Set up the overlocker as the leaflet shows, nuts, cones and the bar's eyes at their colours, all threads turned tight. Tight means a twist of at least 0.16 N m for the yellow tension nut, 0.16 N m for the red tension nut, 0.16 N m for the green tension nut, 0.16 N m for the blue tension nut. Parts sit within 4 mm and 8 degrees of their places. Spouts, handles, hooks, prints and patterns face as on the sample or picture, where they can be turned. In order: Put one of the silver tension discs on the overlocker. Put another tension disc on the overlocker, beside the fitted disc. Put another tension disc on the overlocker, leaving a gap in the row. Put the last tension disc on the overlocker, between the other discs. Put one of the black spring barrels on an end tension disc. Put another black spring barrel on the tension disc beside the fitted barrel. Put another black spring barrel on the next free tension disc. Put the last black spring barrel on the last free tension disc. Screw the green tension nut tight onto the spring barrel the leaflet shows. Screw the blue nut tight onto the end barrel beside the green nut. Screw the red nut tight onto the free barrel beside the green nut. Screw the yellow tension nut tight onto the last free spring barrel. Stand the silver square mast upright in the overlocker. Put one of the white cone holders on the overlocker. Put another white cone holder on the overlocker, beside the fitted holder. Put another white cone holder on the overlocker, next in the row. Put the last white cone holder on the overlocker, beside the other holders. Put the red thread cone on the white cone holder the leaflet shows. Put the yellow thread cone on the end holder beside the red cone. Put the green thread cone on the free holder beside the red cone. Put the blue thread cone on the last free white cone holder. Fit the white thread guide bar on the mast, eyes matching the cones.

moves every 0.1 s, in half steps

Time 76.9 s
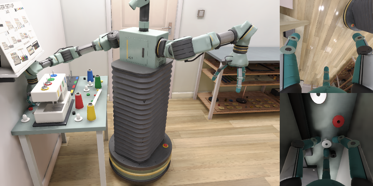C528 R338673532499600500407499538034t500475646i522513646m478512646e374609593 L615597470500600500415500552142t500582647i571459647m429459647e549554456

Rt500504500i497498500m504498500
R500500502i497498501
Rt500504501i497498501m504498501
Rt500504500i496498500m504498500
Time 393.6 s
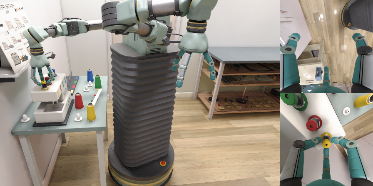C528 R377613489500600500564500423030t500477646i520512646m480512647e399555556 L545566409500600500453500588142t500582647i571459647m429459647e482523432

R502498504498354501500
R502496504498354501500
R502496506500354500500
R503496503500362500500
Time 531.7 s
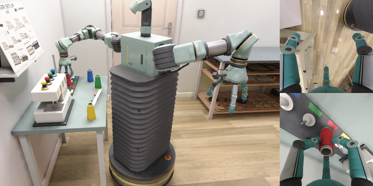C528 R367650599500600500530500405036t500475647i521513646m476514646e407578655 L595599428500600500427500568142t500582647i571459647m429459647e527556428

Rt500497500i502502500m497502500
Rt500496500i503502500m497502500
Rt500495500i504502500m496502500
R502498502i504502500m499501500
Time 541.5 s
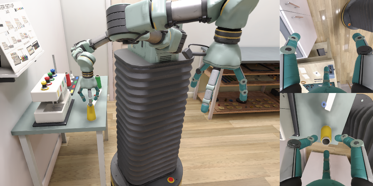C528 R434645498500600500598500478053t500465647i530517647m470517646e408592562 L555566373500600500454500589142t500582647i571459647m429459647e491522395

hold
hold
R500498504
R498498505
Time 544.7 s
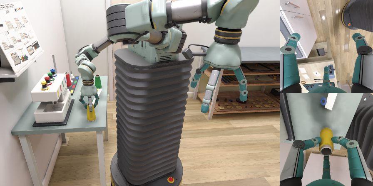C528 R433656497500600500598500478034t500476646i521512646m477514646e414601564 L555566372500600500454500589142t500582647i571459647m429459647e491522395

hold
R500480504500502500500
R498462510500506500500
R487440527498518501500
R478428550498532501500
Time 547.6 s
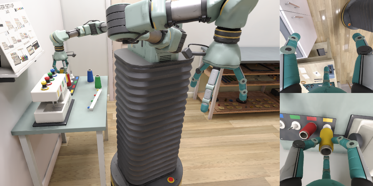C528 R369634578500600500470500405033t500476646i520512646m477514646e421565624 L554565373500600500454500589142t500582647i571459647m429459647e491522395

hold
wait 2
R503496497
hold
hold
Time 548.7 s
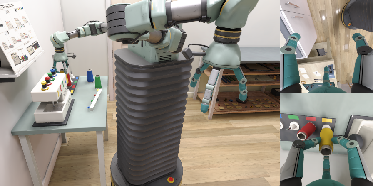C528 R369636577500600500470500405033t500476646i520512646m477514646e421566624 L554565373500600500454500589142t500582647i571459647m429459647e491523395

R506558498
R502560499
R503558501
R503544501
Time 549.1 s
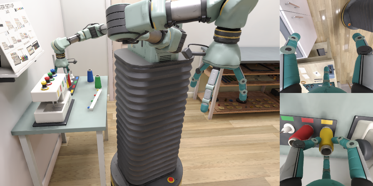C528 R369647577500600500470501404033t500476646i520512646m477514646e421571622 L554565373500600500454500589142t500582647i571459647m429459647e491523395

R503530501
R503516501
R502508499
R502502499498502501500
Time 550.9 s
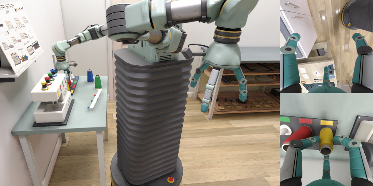C528 R369650577500600500470500405045t500470646i526515646m472516646e421573621 L554565373500600500454500589142t500582647i571459647m429459647e491523395

hold
Rm501500500
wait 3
R503478501t500497500i503502500m497501500
R503456501
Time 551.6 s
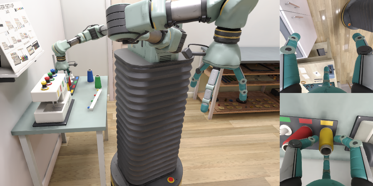C528 R369650577500600500470500405048t500468646i527516646m472516646e421573622 L554565373500600500454500589142t500582647i571459647m429459647e491523395

R502434499
R505428502
R524436510
R545448520499498503500
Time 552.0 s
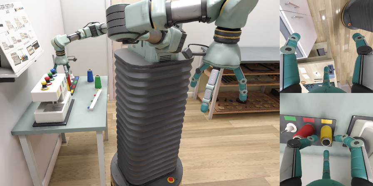C528 R370640577500600500470500405053t500465646i530518646m470517647e422568624 L554565373500600500454500589142t500582647i571459647m429459647e491523395

R574464536499496503500
R598478548499494503500
R615492558500494500500
R625504561500494500500
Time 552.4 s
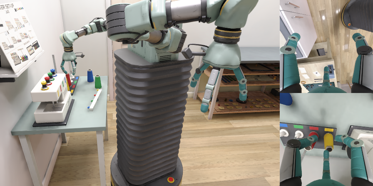C528 R384635584498600500472499404053t500465646i530518646m470517647e431560635 L554565373500600500454500589142t500582647i571459647m429459647e491523395

R628512562501494497500
R629514561501494497500
R628516562501494497500
R627516560
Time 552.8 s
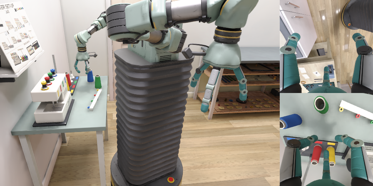C528 R404638594499600500475500403053t500465646i530518646m470517647e444549645 L554565373500600500454500589142t500582647i571459647m429459647e491523395

R619520557499494498500
R605522549
R575526534499496498500
R543526521
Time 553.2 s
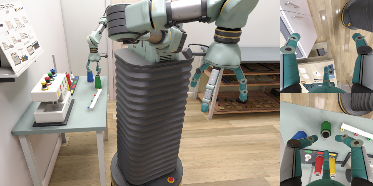C528 R422642603499600500478500403053t500465646i530518646m470517647e453539648 L555565373500600500454500589142t500582647i571459647m429459647e491523395

R518518508
R506510504
R503502501
hold
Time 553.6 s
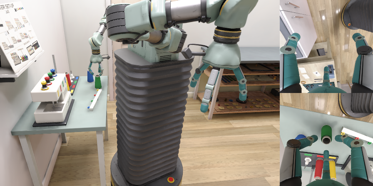C528 R424645604500600500478500402053t500465646i530518646m470517647e453539648 L554565373500600500454500589142t500582647i571459647m429459647e491523395

hold
hold
hold
R502510499
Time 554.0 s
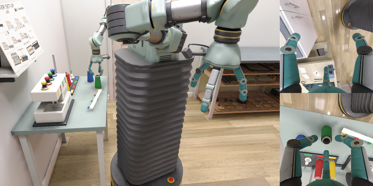C528 R424645604500600500478500402053t500465646i530518646m470517647e453539648 L554565373500600500454500589142t500582647i571459647m429459647e491523395

R502524499
R502540499
R502548499
R500548500
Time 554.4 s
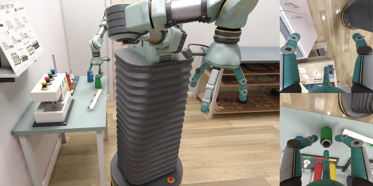C528 R424650604500600500478500402053t500465646i530518646m470517647e450543648 L554565373500600500454500589142t500582647i571459647m429459647e491523395

R502542499
R503528501
hold
hold
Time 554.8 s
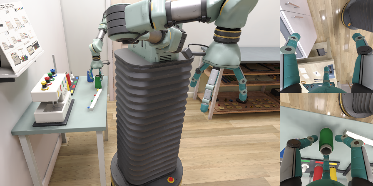C528 R424656604500600500478500402053t500465646i530518646m470517647e448547647 L554565373500600500454500589142t500582647i571459647m429459647e491523395

hold
hold
Rt500504500i496498500m504498500
hold
Rt500504500i496498500m504498500
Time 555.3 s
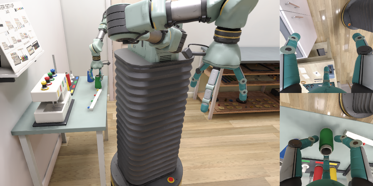C528 R424656604500600500478500402047t500469646i527516646m473516647e448547647 L554565373500600500454500589142t500582647i571459647m429459647e491523395

Rt500504500i496497500m504498500
Rt500504500i496497500m504498500
Rt500504500m504498500
Rt500504500i496498500m504497500
Rt500504500i496498500m499500500
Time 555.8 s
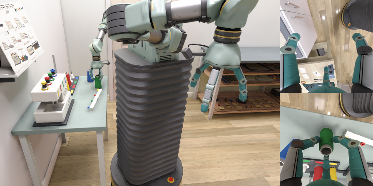C528 R424656604500600500478500402037t500473647i523513647m476514647e448547647 L554565373500600500454500589142t500582647i571459647m429459647e491523395

Rt500499500i496498500m499500500
Rt500507497i491495496m511494495
Rt500513495i484490492m520488491
Rt500516494i483490491m522488490
Rm520489490
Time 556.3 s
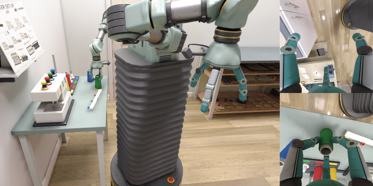C528 R424656604500600500478500402034t500474646i521511646m478513646e448547647 L554565373500600500454500589142t500582647i571459647m429459647e491523395

Ri483491491m519488491
Rt500514494i482491491m518487491
hold
hold
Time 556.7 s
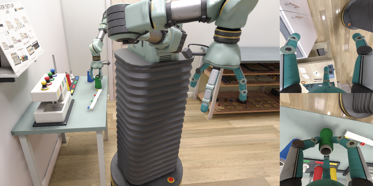C528 R424656604500600500478500402034t500475646i521511646m478514646e448547647 L554565373500600500454500589142t500582647i571459647m429459647e491523395

hold
hold
R501498502
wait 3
R498484501
R491468504500502500500
R464452508500506500500
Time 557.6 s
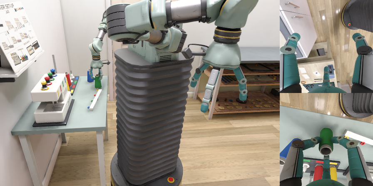C528 R423654604500600500478500402034t500475646i521511646m478513646e448546647 L554565373500600500454500589142t500582647i571459647m429459647e491523395

R435444516500508500500i482492491m518486491
R406442524498512501500t500515494i481491491m519485490
R386442528498514501500t500517493i479490489m521484488
R375442533498516501500t500520491i477488487m525483486
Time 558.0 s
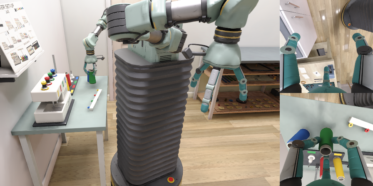C528 R410646607500600500472500404034t500475646i520512646m477513646e449543647 L554565373500600500454500589142t500582647i571459647m429459647e491523395

R372442532500516500500t500521490i476487486m526483484
R372442532500516500500
R372444532500516500500
R372446532500516500500
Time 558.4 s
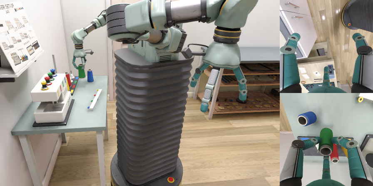C528 R389637613500600500464500407033t500475646i520512646m477513646e444548645 L554565373500600500454500589142t500582647i571459647m429459647e491523395

R374450531500516500500
R384464529500514500500
R402482526501512502500
R432502520501510502500e451532460
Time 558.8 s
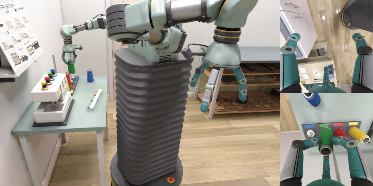C528 R369631618501600499456499410033t500475646i520512646m477513646e435557638 L554565373500600500454500589142t500582647i571459647m429459647e491523395

R462512512e469522472
R485512506e483510485
hold
hold
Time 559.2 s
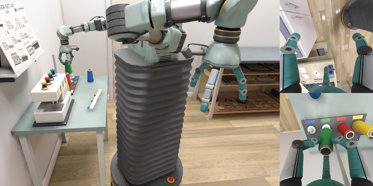C528 R363633619501600499454499411033t500475646i520512646m477513646e431560635 L554565373500600500454500589142t500582647i571459647m429459647e491523395

R503496501
R502496499501500502500
R502496499
hold
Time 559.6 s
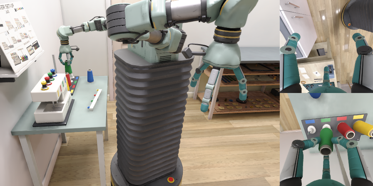C528 R363633619500600499454500411033t500475646i520512646m477513646e431560635 L554565373500600500454500589142t500582647i571459647m429459647e491523395

hold
hold
hold
R504494498
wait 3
R504512498
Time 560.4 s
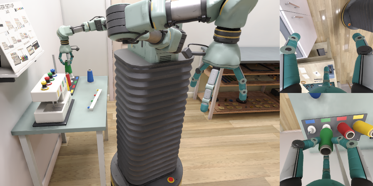C528 R364633619500600500454500411033t500475646i520512646m477513646e431559635 L554565373500600500454500589142t500582647i571459647m429459647e491523395

R506530498
R506550498
R504560498
R504562498
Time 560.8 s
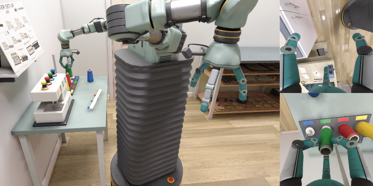C528 R364641619500600500454500411033t500475646i520512646m477513646e430562634 L554565373500600500454500589142t500582647i571459647m429459647e491523395

R504558498
R503542501
R503528501
R502514499
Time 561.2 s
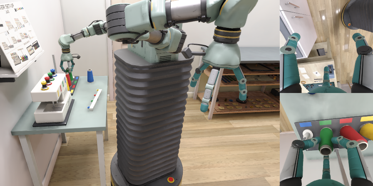C528 R364649619500600500454500411033t500475646i520512646m477513646e429566632 L554565373500600500454500589142t500582647i571459647m429459647e491523395

R504508498m525482485
hold
hold
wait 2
R502496499t500511496i488493495m514490494
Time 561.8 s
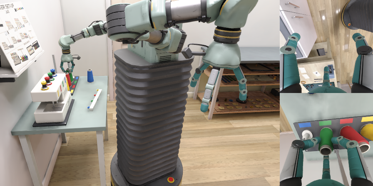C528 R364650619500600500454500411033t500475646i520512646m477513646e429566632 L554565373500600500454500589142t500582647i571459647m429459647e491523395

Rt500500501i499500500m501500500
Rt500498500i501501500m499501500
Rt500497500i502501500m498501500
Rt500497499i503502499m497501499
Rt500497500m497501500
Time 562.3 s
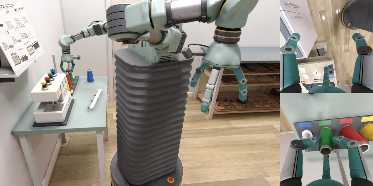C528 R364650619500600500454500411039t500472646i522513646m475514647e429566632 L554565373500600500454500589142t500582647i571459647m429459647e491523395

Rt500498500
Ri503502500
Rt500499500m499501500
Rt500499500i503501501
Rt500499500i502501501
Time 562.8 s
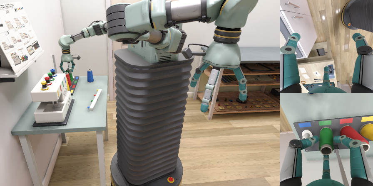C528 R364650619500600500454500411047t500469646i527516646m472516647e429566632 L554565373500600500454500589142t500582647i571459647m429459647e491523395

Rt500499500
hold
Ri501500500
R502494499t500497500i503502500m498502500
R503476501
R502454499
R504434500
